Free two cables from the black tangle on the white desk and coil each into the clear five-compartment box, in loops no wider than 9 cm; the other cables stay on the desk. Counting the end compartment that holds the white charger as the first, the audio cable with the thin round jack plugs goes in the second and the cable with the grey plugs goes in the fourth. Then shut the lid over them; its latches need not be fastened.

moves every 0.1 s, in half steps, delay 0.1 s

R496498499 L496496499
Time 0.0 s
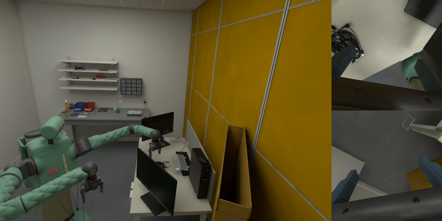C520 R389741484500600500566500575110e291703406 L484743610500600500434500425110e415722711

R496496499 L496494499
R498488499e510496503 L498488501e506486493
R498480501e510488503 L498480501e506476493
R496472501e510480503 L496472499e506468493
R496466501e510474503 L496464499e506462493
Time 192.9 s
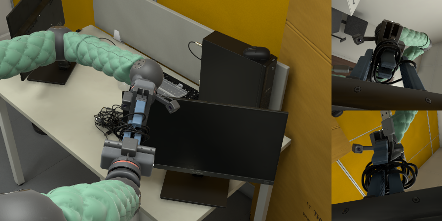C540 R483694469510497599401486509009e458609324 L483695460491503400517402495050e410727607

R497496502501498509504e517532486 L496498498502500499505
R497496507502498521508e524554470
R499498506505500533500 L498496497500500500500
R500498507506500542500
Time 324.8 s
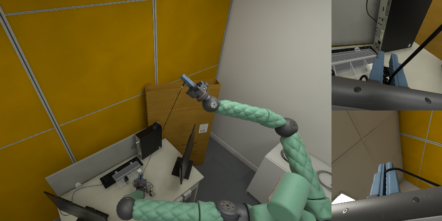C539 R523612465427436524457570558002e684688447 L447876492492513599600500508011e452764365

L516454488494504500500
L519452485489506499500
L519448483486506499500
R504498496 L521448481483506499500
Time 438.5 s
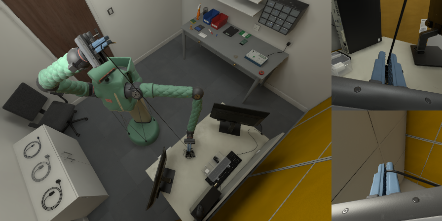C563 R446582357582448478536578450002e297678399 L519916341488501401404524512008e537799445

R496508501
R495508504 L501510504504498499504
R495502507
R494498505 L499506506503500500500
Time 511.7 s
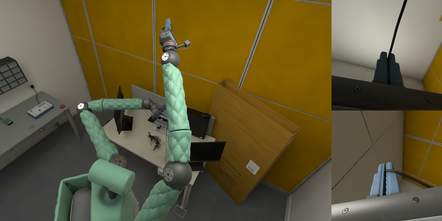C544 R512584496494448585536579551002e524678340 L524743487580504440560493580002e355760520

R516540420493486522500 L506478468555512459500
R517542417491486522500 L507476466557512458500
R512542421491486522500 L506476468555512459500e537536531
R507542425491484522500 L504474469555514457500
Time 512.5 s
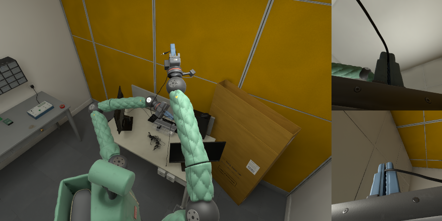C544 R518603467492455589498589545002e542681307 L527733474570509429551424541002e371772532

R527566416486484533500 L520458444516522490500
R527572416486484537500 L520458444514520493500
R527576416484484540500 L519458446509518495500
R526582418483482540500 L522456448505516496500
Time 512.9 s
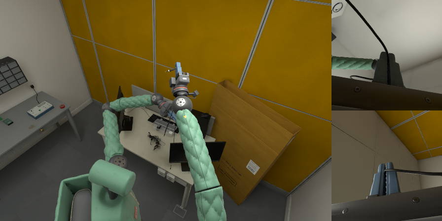C544 R526620447493462592465588533002e552689281 L532724461557514419551417522002e401782544

R526582418483484542500 L524458449502514499500
R528582418483486542500 L529460451500514500500
R530586419483486542500 L529460449500514500500
R529588421485486541500 L529460449502514499500
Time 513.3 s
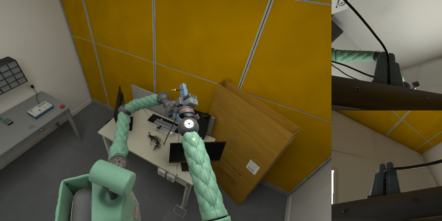C544 R532637433493470595440577520002e554695265 L538717453549514414553417517002e425790548

R527594427485488541500 L529460449502514499500
R525602434484490544500 L529460451500514500500
R523610441484492544500 L527462452501514502500e607492485
R521618446484492544500e509550435 L527462452503514501500
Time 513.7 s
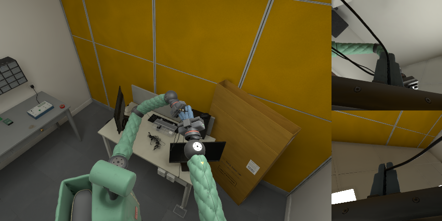C544 R539661416494479598414552506002e555707242 L546709441539516409555417509002e458791546

R523622447485494546500e510554439 L525462453502512499500
R523620447485494546500e506556440 L525464453500512500500
R520624450485496548500e508558444 L526466454500512500500
R522624456487496547500 L524470455500512500500
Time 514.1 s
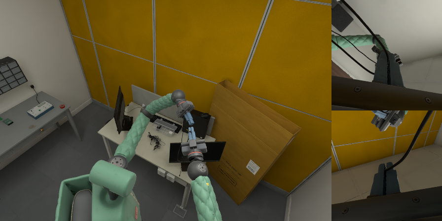C544 R544685407495487599403523499002e557717231 L551702433531517406556417504002e472787542

R519622470488494545500 L521476458500510500500
R517628483487494547500 L520484461500510500500
R516630496490492548500e539578497 L519486463499508498500
R517630507492492548500e542578504 L518488466499508498500
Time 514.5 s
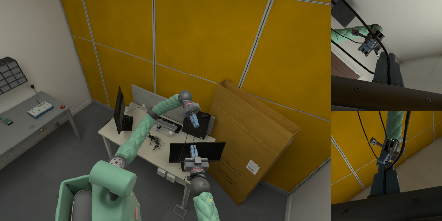C544 R549712401495494600401488495002e563734223 L556698425523517404556417499002e487785537

R515628512490492548500e548588515 L516488467500508500500
R514630514490492548500e550600520 L515488465500508500500
R517630513490494550500e544602520 L516490462500508500500
R518630515490494555500e537600521 L516488460500508500500
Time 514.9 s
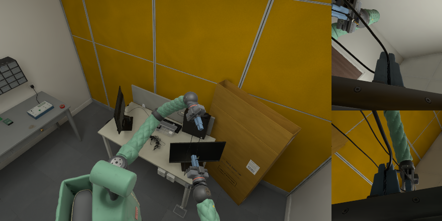C544 R554744404491499600415448491002e575761226 L561696417517517403556417495002e499783531

R522628513489494570500e529594515 L509490473500506500500
R524626515489496587500e521584512
R525626516488498598500e517588517 L494496496
R524626519487498598500e514592516
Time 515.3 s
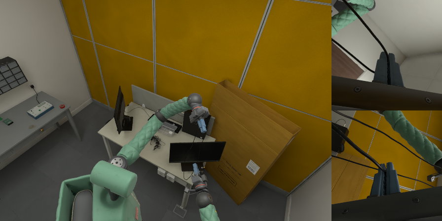C544 R560768407488500599452412494002e580778228 L563695414514517402556417494002e502782529

R526626518485498601500e510578516
R527626516485498601500e507546514
R521620512488500596500
R514614510488502591500
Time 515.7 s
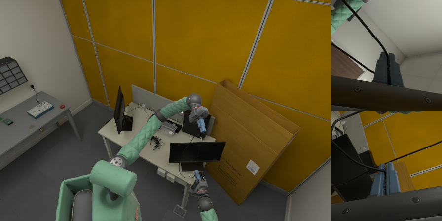C544 R566796411486500599525403503002e581798231 L563695414514517402556417494002e502782529

R507606508488504585500e501556515
R502600506491504580500e502526512
R498594505492506577500e502528512
R495594508489506581500e495566515
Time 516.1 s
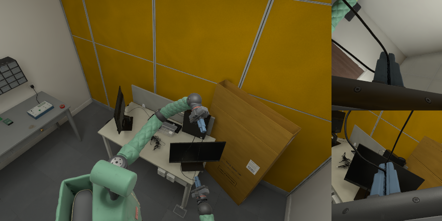C544 R569820412489499599578437508002e580812232 L563696414514517402556417494002e502781529

R491590510491506575500e481604513
R490588508494506560500e474614511
R491578505497504544500e470610511
R493572505497504539500e467604510
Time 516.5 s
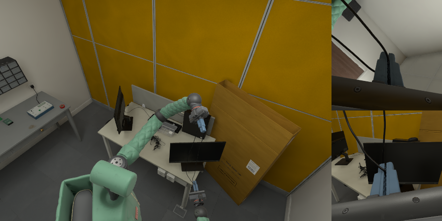C544 R569841414493500600599487507002e577829234 L563695414514517402556417494002e502782529

R493554505498504529500e471586508
R492526503499504515500e481556507
Re489530504
Re493522505
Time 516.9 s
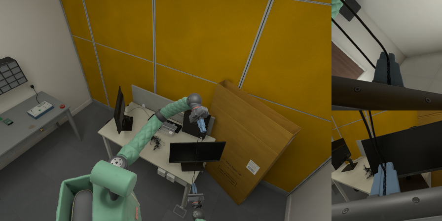C544 R569849415496500600600501504002e574837235 L563695414514517402556417494002e503782528

Re493522505
Re492524503
Re492522501
Re491524503
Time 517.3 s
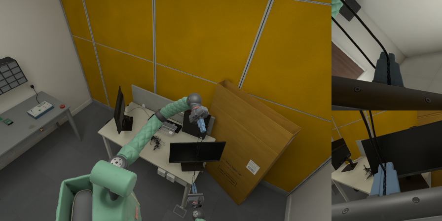C544 R569849415496500600600500504002e574837235 L563695414514517402556417494002e503782528

Re492522503
Re493522505
Re492524503
Re491524503
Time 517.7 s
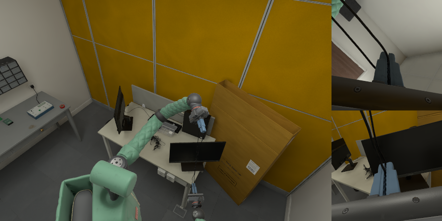C544 R569849415496500600600500504002e574837235 L563695414514517402556417494002e503782529

Re491524503
Re492522503
Re493524505
Re492522503
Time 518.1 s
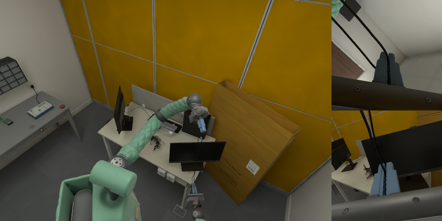C544 R569849415496500600600500504002e574837235 L563695414514517402556417494002e503782529

Re492522503
Re491524503
Re492524501
hold
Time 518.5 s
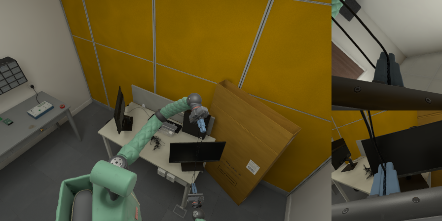C544 R569849415496500600600500504002e574837235 L563695414514517402556417494002e502782529

hold
hold
hold
hold
hold
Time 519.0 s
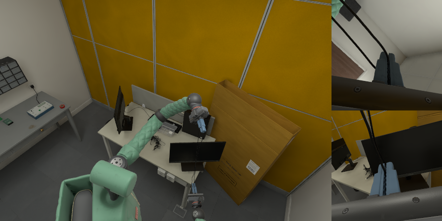C544 R569849415496500600600500504002e574837235 L563695414514517402556417494002e503782529

hold
L499494496495498508510
L501490497486498520512
R496498499 L504490499483498523500
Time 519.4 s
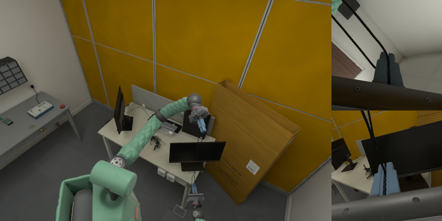C544 R569849415496500600600500504002e574837235 L563695414514514402559420497010e502782529

R494502500 L506490498481498524500
R492508501 L503490497481498524500
R490514502 L499492498481498524500
R489522504 L497494499488500526500
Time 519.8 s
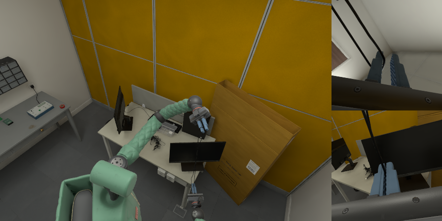C544 R568851416496500600600500504002e573839235 L564694414514502401574434509016e500786530

R489528504500502500500 L497494497494500524500
R488530502 L497490497495500517500
R487532500
R489532500 L495484498499500503507
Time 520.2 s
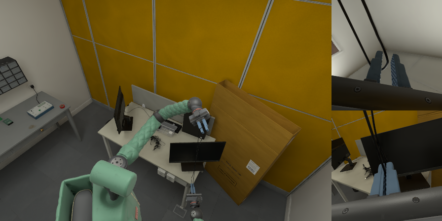C544 R566854417496499600600500504002e573842237 L565696414514501401581442511018e499787531

R491530499498502501500
R493526498
hold
hold
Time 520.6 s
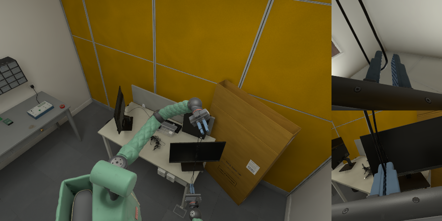C544 R566856418497499600600500503002e574841238 L565697414514502401580441510019e499787531

hold
hold
hold
hold
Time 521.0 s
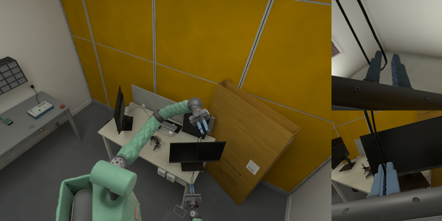C544 R566856418497499600600500503002e574841237 L565697414514502401580441510019e499787531

hold
hold
hold
hold
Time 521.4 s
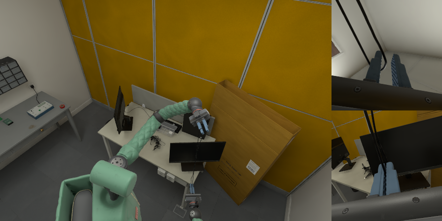C544 R566856418497499600600500503002e574841238 L565697414514502401580441510019e499787531

hold
R493518498 L494490500
R491516499498500501522 L494504500
R488514502 L494510502e494518502
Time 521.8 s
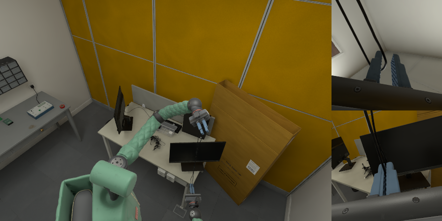C544 R565856418497500600600500503002e574841238 L565698414514502401580441510018e498787531

R486510507501498502540 L496512501e495514504
R484502510500498500540 L497512499
R484488508500498500540 L499512496499500504512
R486458507500496500540 L505506496498500511500
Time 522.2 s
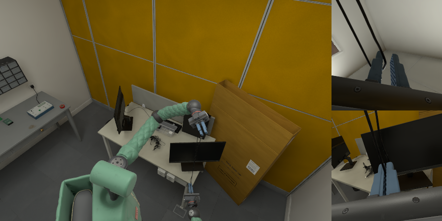C544 R563856420496500600600500504002e576840240 L565701415514500401582443512014e495790533

R487434505499494498540 L511510496497500522526
R489412504501492496540 L514510497497500527500
R491404505501492496540 L513514500497500527514
R491400505501494497540 L513514500497500527500
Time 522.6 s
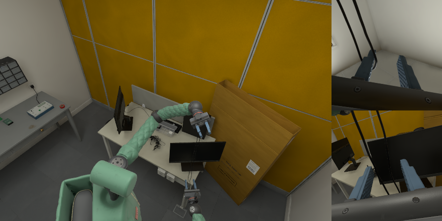C544 R561843421492500600600499508061e581829242 L567704416514500401589457513050e495790533

R494394506503494497527 L513514500497500527513
R493394509502494495500 L515518499496500525500
R495392508502494495500 L515520499497500527513
R495398510502496495500 L515522499497500527500
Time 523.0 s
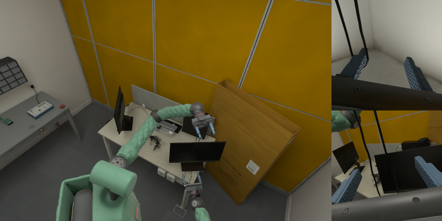C544 R561819423487499599599495513098e587805245 L571709417514500401597478513081e493790534

R496408508503496497495 L515524499497500527513
R498420507503498497500 L515524499497500527500
R499434504501500496500 L512524498496500525500e498504501
R499460503 L506512498498500513500e500502500
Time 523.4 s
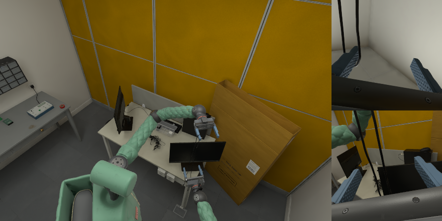C544 R561804425486498599599493514093e589794247 L575714417514500401599496514094e492791535

L499502498499498504500e504508499
Le511508494
hold
hold
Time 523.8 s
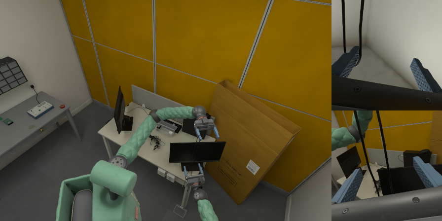C544 R561800426486499599599492514093e589788248 L575715417514500401599500514094e490791535

hold
hold
R495496498
hold
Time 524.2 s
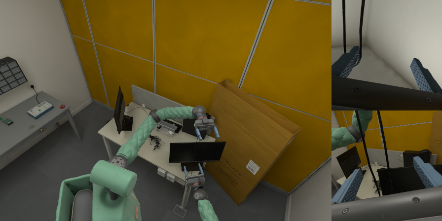C544 R561801426486498599599492514093e589788248 L575715417514500401599500514094e490791535

hold
hold
hold
L498496494
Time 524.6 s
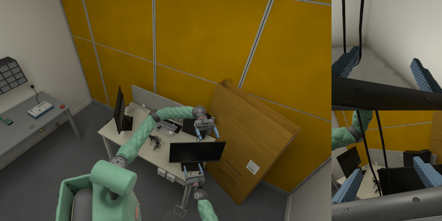C544 R561801426486498599599492514093e589788248 L575715417514500401599500514094e490791535

L498496494
hold
hold
hold
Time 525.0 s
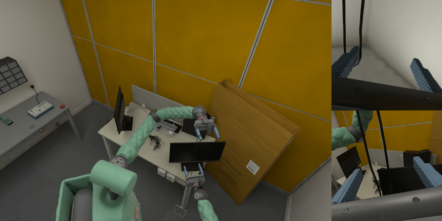C544 R561801426486498599599492514093e589788248 L575715417514500401599500514094e490791535

hold
hold
hold
hold
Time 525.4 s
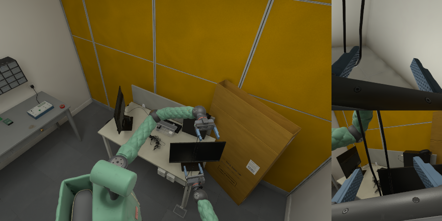C544 R561801426486498599599492514093e589788248 L575715417514500401599500514094e490791535

hold
hold
hold
hold
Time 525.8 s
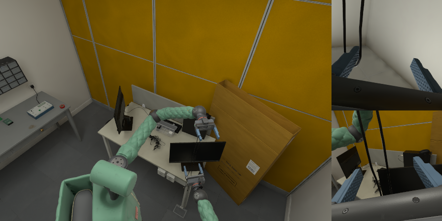C544 R561801426486498599599492514093e589788248 L575715417514500401599500514094e490791535

hold
hold
hold
R499496498500500500460 L496486495
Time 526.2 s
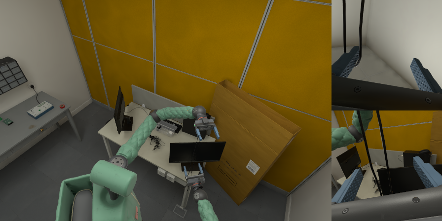C544 R561801426486498599599492514093e589788248 L575715417514500401599500514094e490791535

R502496499500500500460 L496476495501502502500
R504496499502500499460 L494472496
R504496499502500495460 L494474494500500500500
R504496499505500473461 L492484495
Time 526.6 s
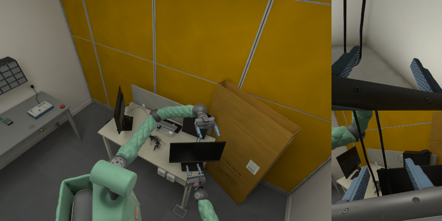C544 R562801426486498599599491514056e589789248 L575711417514500401599500514094e492789535

R503496501508500446500 L492492495
R498498501511502424500e503482509 L492496496
R496496499514502410500 L492496496
R495496498515502401500e501450515 L492496496
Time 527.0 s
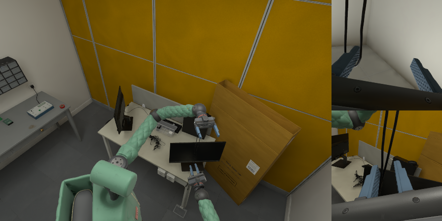C544 R563801426486498599585449511027e589785248 L574710417514500401599500514094e492788535

R495496498515502399500 L492498495
R493496498515502395500 L492500495
R495498498514502397500 L492502495
R495496498515502395500e495432527 L494504494
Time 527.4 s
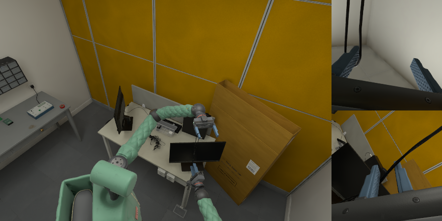C544 R563801426486498599517402501027e588764253 L572710417514500401599500514094e491788535

R495496498516502392500 L494508494
R495496498516502392500e493436532 L492514496
R497498499515502395500 L492518496
R497496499515502395500e491442533 L494520496
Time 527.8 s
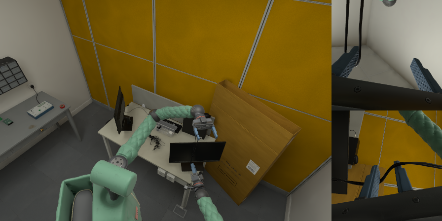C544 R563800426485498599450414491027e586752257 L572713417514500401599500514094e490790536

R497498497517502394500e489442536 L496524495
R497498497516502392500 L498526494
R497498497516504392500e488450538 L499526496e496516501
R497496497515504395500e486450539 L497524497
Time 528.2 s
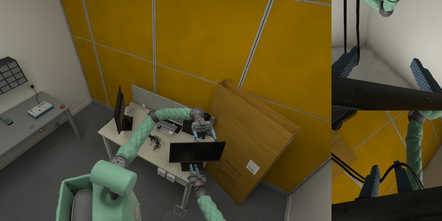C544 R563801427485498599402486485027e582735265 L572720417514500401599500514094e487793537

R497496497515502393500e485450541 L496524495
R497498497515502395500e485456541 L496526495
R497498497515502401500e487462541 L499524496
R499498496509502437500 L499514496
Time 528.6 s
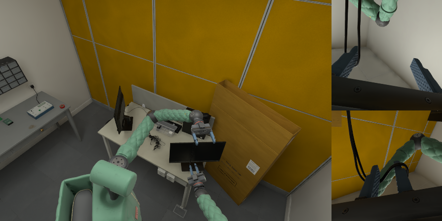C544 R563801426485498599420560489027e578723272 L571726417514500401599500514094e484796538

R499496498505500477500
R499498496
hold
hold
